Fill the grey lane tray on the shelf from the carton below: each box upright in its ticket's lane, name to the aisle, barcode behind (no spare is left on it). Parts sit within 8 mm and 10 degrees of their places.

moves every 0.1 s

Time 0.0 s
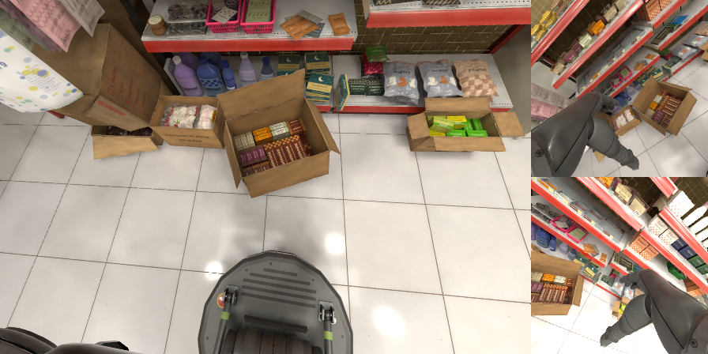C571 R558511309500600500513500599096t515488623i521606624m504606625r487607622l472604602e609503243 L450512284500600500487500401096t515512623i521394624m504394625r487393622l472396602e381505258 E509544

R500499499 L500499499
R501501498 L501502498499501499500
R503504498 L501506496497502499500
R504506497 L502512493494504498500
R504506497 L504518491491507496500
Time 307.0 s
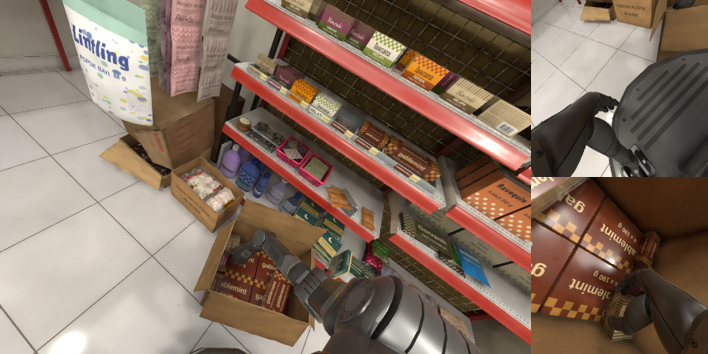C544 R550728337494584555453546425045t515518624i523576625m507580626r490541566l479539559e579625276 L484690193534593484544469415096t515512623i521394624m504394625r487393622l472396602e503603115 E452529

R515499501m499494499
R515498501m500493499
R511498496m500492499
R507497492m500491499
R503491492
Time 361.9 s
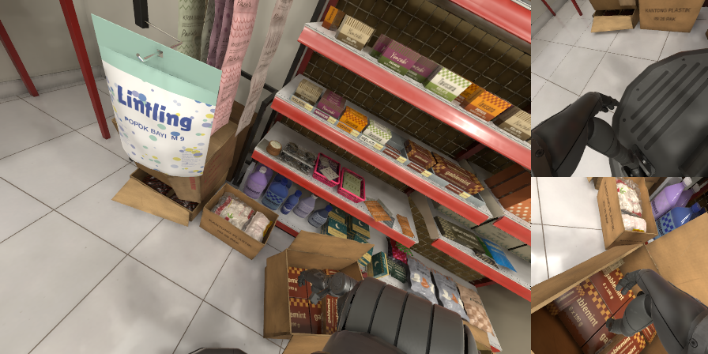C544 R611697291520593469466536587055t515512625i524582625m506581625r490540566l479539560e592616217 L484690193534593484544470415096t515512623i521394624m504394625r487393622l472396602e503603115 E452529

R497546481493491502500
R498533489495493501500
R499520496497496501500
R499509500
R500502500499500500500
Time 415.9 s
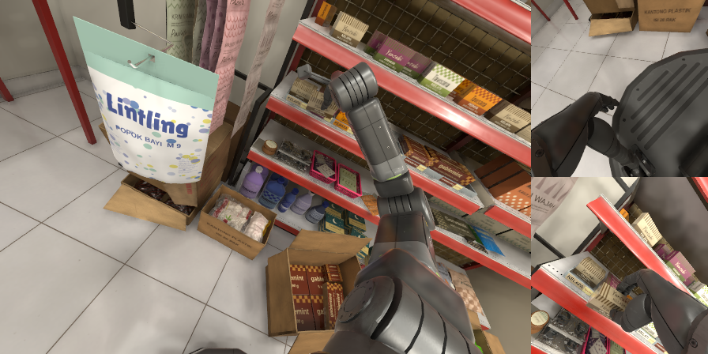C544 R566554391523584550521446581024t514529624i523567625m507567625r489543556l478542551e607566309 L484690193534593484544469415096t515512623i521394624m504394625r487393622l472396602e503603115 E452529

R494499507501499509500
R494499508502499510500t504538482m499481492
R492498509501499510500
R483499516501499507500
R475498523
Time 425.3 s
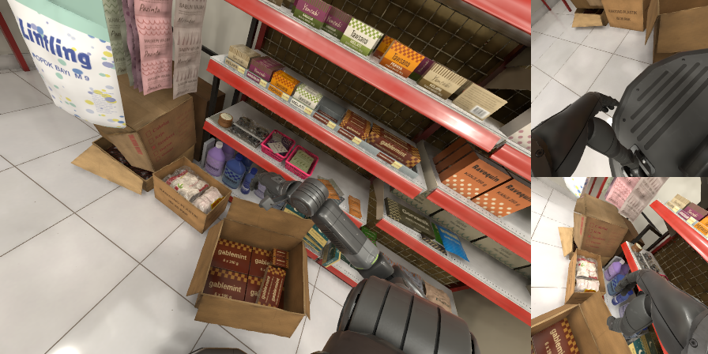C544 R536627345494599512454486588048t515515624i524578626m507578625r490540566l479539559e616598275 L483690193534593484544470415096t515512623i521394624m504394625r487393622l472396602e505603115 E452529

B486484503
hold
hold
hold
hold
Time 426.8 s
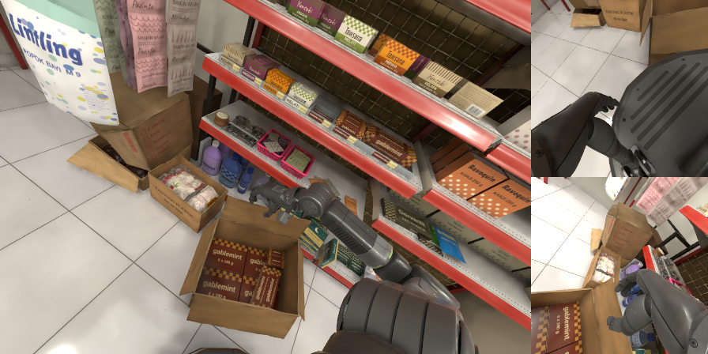C544 R542636339497600502427496568047t515516624i524577626m507577625r490540566l479539559e621589273 L484690193534593484544469415096t515512623i521394624m504394625r487393622l472396602e503603115 E452529

R516526482491477496500t500502500i500498500
R517527482491477495500
R518529482492477495500t500499500
R518530482492477495500
R519532481493476495500t500502500i500498500m500498500
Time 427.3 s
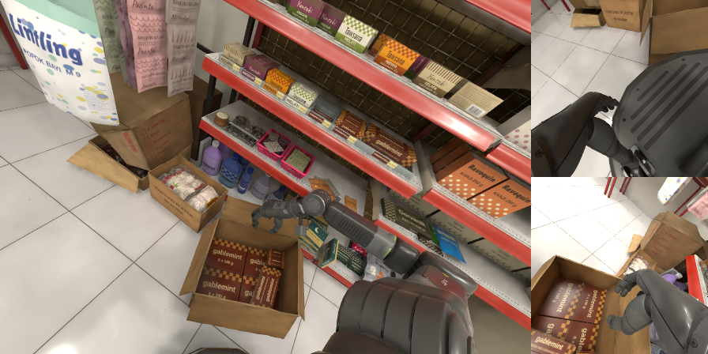C544 R551650330506599489407510536044t515517624i524576626m507576625r490540566l479539559e624579277 L484690193534593484544469415096t515512623i521394624m504394625r487393622l472396602e503603115 E452529

R520533481495474495500t500505499i500496499
R521535480497472495500t500502500i500499500
R521535480499471496500
R521536480500470497500t500500501i500499500m500498500
R520536479501470497500t500504500i500497500
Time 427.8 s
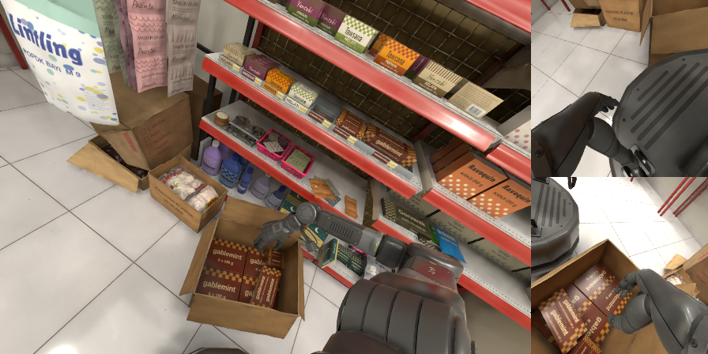C544 R562669320520598491403519488039t515520624i524574626m507574625r490540566l479539559e622580282 L484690193534593484544469415096t515512623i521394624m504394625r487393622l472396602e503603115 E452529

R520537479502470498500t500501500i500499500m500499500
R520537479502469499500
R519536478501469500500
R518536478501469500500
R518536477501469500500t500502500i500498500m500498500
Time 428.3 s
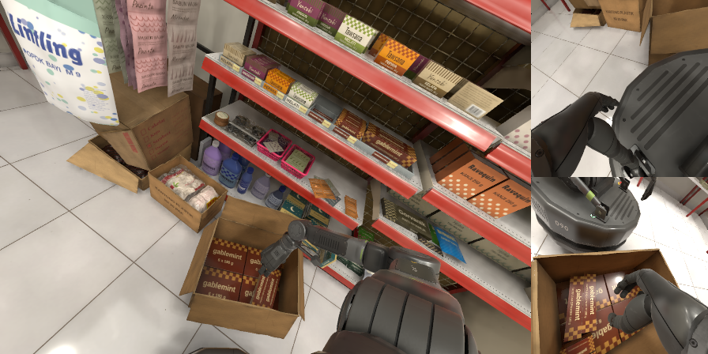C544 R573690309522597507427521435037t515521624i524573626m506573625r490540566l479539559e618587283 L484690193534593484544469415096t515512623i521394624m504394625r487393622l472396602e503603115 E452529

R517537476500470500500t500505499i500497499
R516537476499470500500t500502500i500498500
R514536478499470499500t500505499i500497499m500498499
R513534480499472498500t500499500i500500501m500499500
R509529484499476498500
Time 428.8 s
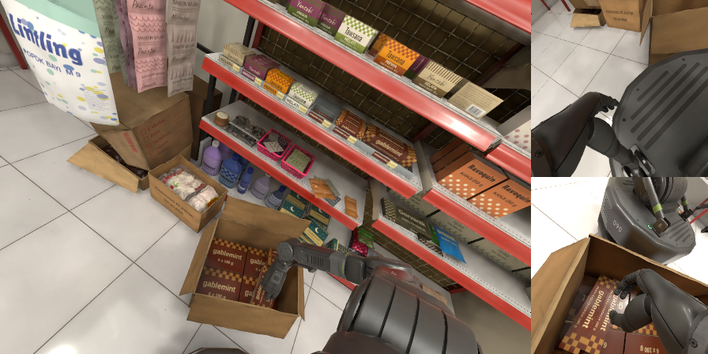C544 R581710298518597516470520407030t515525624i524570625m506570625r490540566l479539559e612598281 L484690193534593484544469415096t515512623i521394624m504394625r487393622l472396602e503603115 E452529

R505522489499481498500m500501501
R503514494499487498500
R501508497499492498500i500500499
R500503499
hold
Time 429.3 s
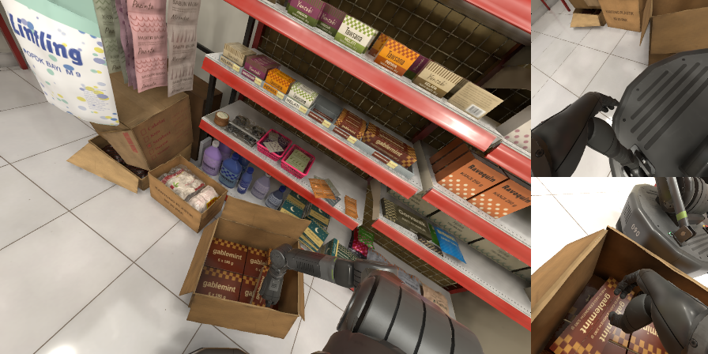C544 R582715295517597517487519403032t515523624i524570625m506571625r490540566l479539559e607604281 L484690193534593484544469415096t515512623i521394624m504394625r487393622l472396602e503603115 E452529

hold
hold
R506502498
R513507497
R525515496
R533520496
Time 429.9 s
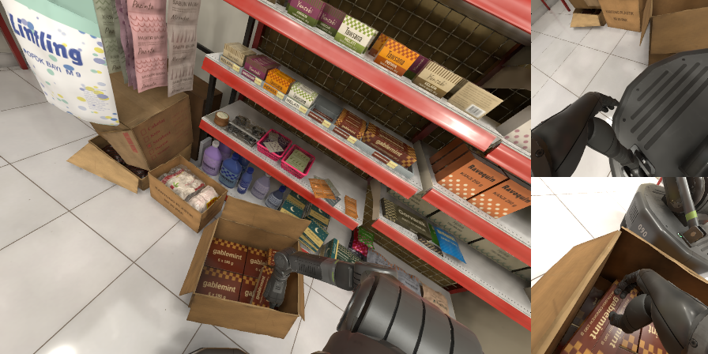C544 R589720294517597517487519403032t515523624i524571625m506571625r490540566l479539559e607605280 L484690193534593484544469415096t515512623i521394624m504394625r487393622l472396602e503603115 E452529

R530521492
R520519489
R510517491
R504514496
R499513500
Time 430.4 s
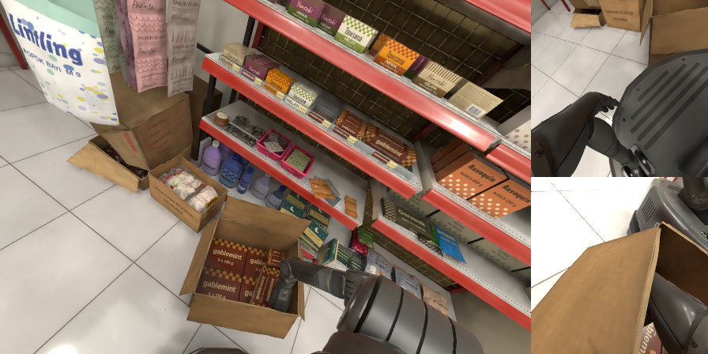C544 R597730291517597517486519403032t515523624i524571625m506571625r490540566l479539559e604610276 L484690193534593484544469415096t515512623i521394624m504394625r487393622l472396602e503603115 E452529

R500513500
R499510500
R499506500
R494503501
R488502502
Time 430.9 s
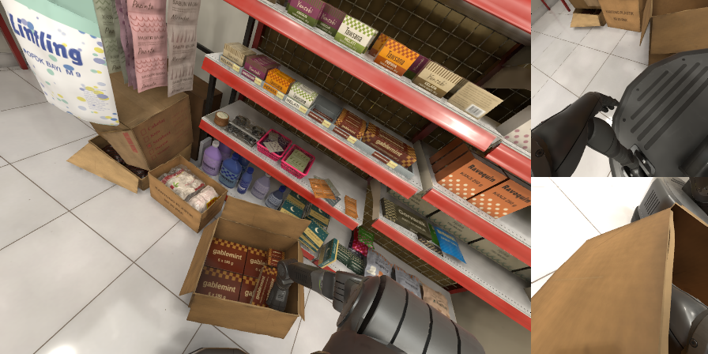C544 R595734291517597517487520403032t516524624i524571625m506571625r490540566l479539559e598615276 L484690193534593484544469415096t515512623i521394624m504394625r487393622l472396602e503603115 E452529

R483500502
R481500502
R482501502t497499501
R482501503t496499501
R482500503
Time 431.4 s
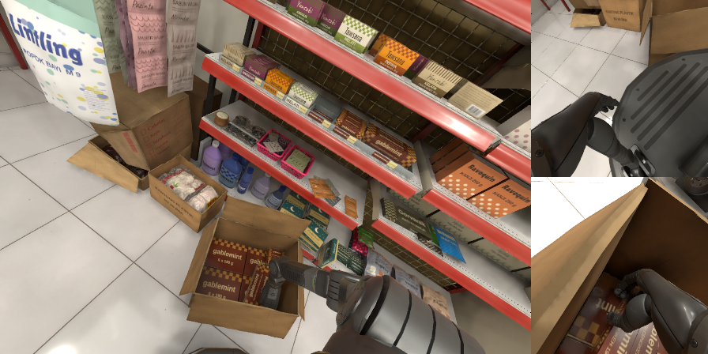C544 R587735292517597517486520403033t517522625i524571625m506571625r490540566l479539559e595616277 L484690193534593484544469415096t515512623i521394624m504394625r487393622l472396602e503603115 E452529

R483500502t496500500
R490500501t496500500
R496499500t496500499
R501493500
R503486500t497501499
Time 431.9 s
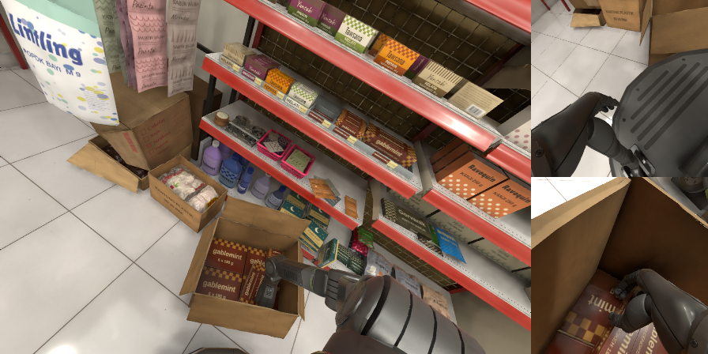C544 R584733293517597517486520403033t514523624i524571625m506571625r490540566l479539559e595617277 L484690193534593484544469415096t515512623i521394624m504394625r487393622l472396602e503603115 E452529

R504479500
R502478499t501500500
R500484500500504499500t502500500
R500491501501508499500
R499494503502513499500
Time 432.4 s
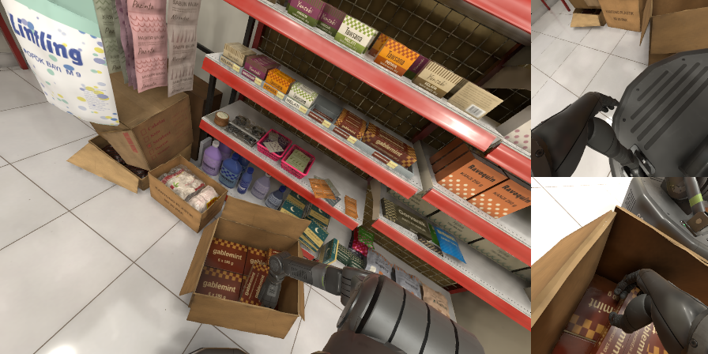C544 R584726293520597517479521404033t514523624i524571625m506571625r490540566l479539559e602611278 L484690193534593484544469415096t515512623i521394624m504394625r487393622l472396602e503603115 E452529

R498493505502516499500t501498500i500502500m500502500
R498493507503518498500
R498493509503519498500
R497494510503519498500
R497494510503518498500t500498500i500502500m500501500
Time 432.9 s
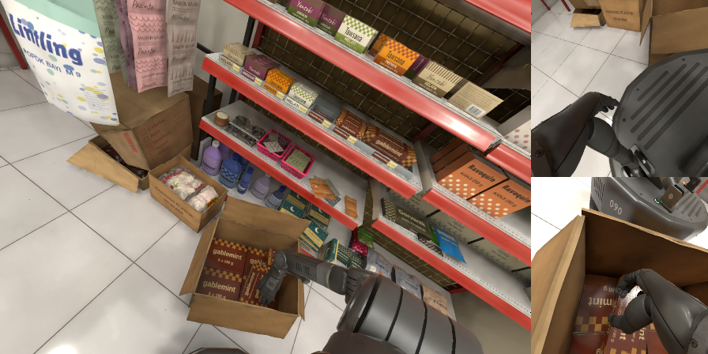C544 R583723297528595513451526417037t515521624i524572625m507573626r490540566l479539559e604609277 L484690193534593484544469415096t515512623i521394624m504394625r487393622l472396602e503603115 E452529

R497494510503518498500
R497495511503519498500m500501500
R497495511503519498500
R497496511503518499500
R497495511503518499500
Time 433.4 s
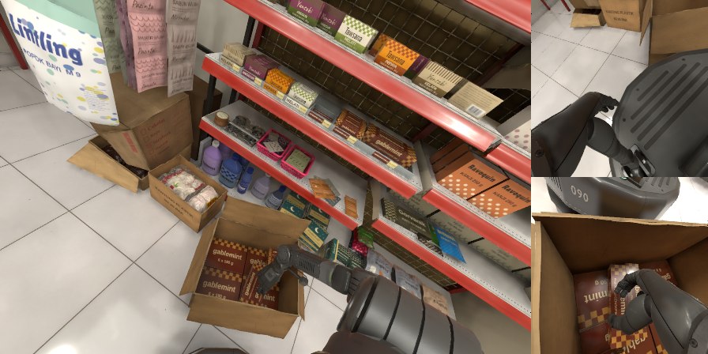C544 R582721303534594508427531439040t515520624i524574625m507574626r490540566l479539559e606608276 L484690193534593484544469415096t515512623i521394624m504394625r487393622l472396602e503603115 E452529

R498496510503519499500t500498500i500502500m500502500
R498496510503519499500
R498496510503518499500
R498496511503518499500
R498496510503519499500
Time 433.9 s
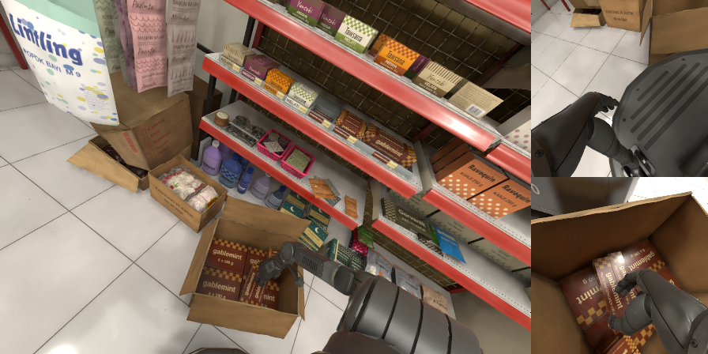C544 R581719308537593500412535468043t515518624i524576625m507576626r490540566l479539559e607608274 L484690193534593484544469415096t515512623i521394624m504394625r487393622l472396602e503603115 E452529

R498496510502519499500
R498496511502519499500t500497500i500502500m500503499
R499496511503519499500
R499495511503519499500m500502500
R499495510502518499500
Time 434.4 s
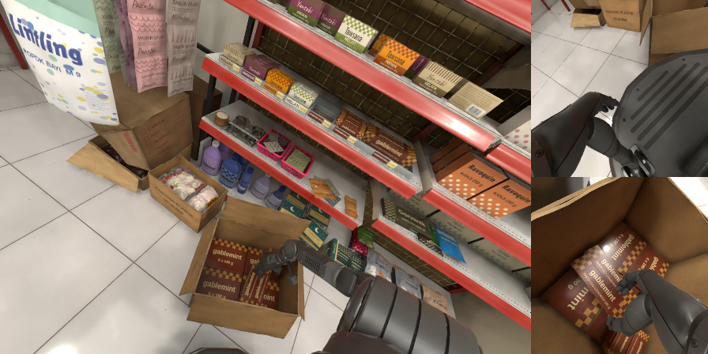C544 R580717313537593491407537501048t514515624i524578625m507579625r490540566l479539559e608608272 L484690193534593484544469415096t515512623i521394624m504394625r487393622l472396602e503603115 E452529

R499495511502518500500
R499496511503518500500
R499496512503519499500t501498500i500503500m500502500
R499496512502519499500
R499495513502519499500
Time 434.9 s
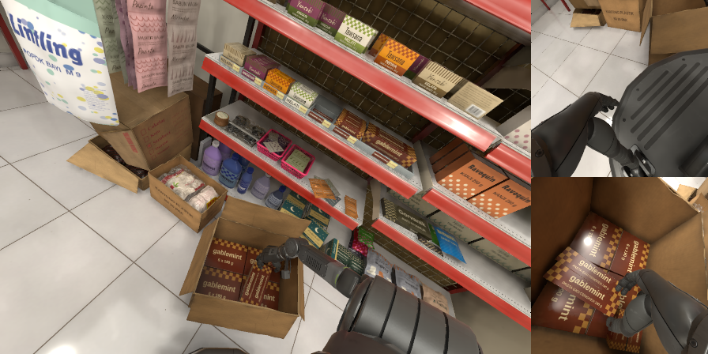C544 R580716319533593483413537533052t515514624i524580625m507580625r490540566l479539559e608608271 L484690193534593484544469415096t515512623i521394624m504394625r487393622l472396602e503603115 E452529

R499496513502519499500t500499500
R499496513503518499500
R500497513503517499500
R500498512502515499500
R500500509501512499500
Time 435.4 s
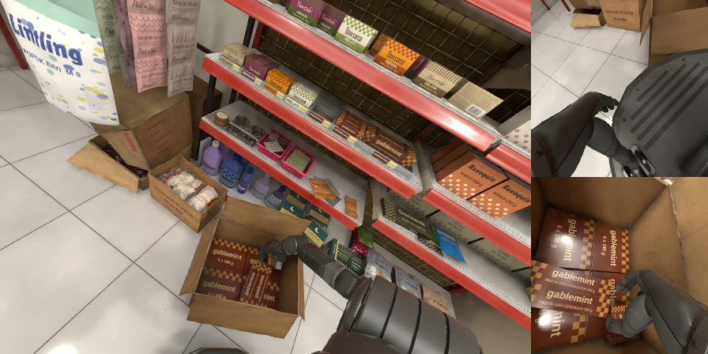C544 R579715325528593477428537559052t515513624i524581625m507580625r490540566l479539559e607610270 L484690193534593484544469415096t515512623i521394624m504394625r487393622l472396602e503603115 E452529

R499502505501507500500
R500502501500503500500
hold
hold
hold
R500504500501501499500
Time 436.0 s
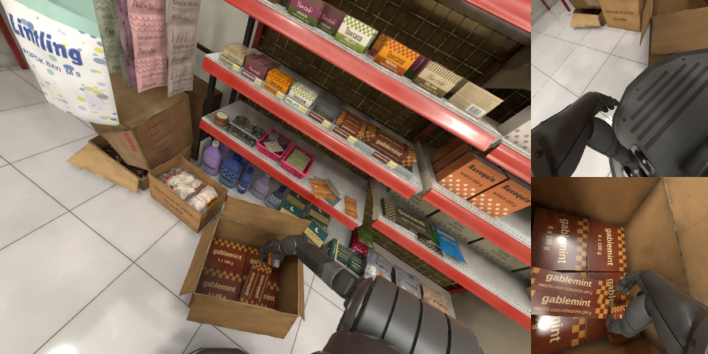C544 R579716326527593475431537562052t515513624i524581625m507580625r490540566l479539559e605611270 L484690193534593484544469415096t515512623i521394624m504394625r487393622l472396602e503603115 E452529

R502510499
R503517499502502498500
R504521499502502498500
R501521499502502499500
R501519500
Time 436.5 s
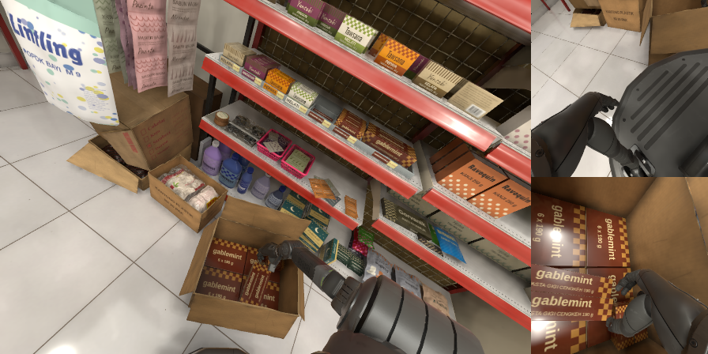C544 R581725326529593477434537566052t515513624i524581625m507580625r490540566l479539559e599616270 L484690193534593484544469415096t515512623i521394624m504394625r487393622l472396602e503603115 E452529

R500516500
R500513500
R498507495
R496502490
R496499488
